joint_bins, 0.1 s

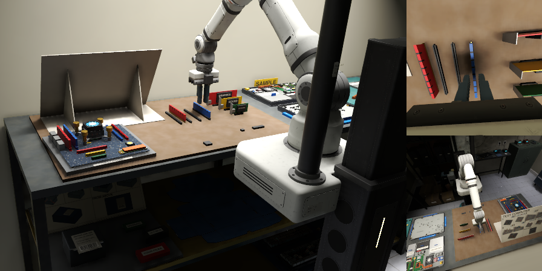R joints -3 43 95 -1 42 3, 635 30 922, 0 -1 -100, 1 -100 1, 17. Torso joints 554. Base. Camera -696 832 1430, 78 -48 -39, -50 -86 6

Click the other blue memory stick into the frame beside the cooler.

128 130 128 128 126 128 39 128 128 128 128
